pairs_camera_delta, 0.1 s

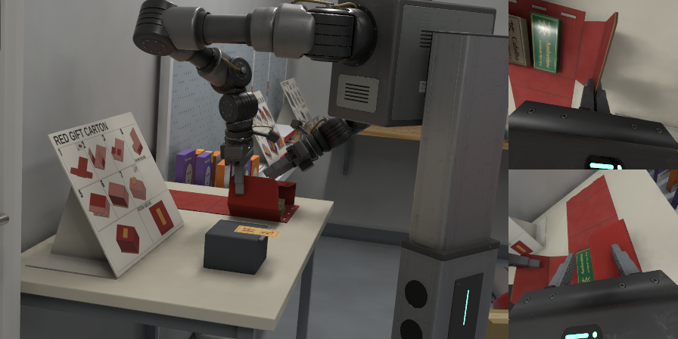R 45 12 2064, -84 54 8, 19 15 97, 66. L -35 47 1890, 1 96 28, -23 28 -93, 2. Base. Camera 506, 7 -98 -20

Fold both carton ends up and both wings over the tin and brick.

R: position x=+0 y=+0 z=+0 rotation rx=-0.1 ry=+0.0 rz=+0.0 | L: position x=+0 y=-1 z=+2 rotation rx=+0.1 ry=+0.1 rz=-0.3 grip=-2 | base forward=+0 left=+0 turn_left=+0.0
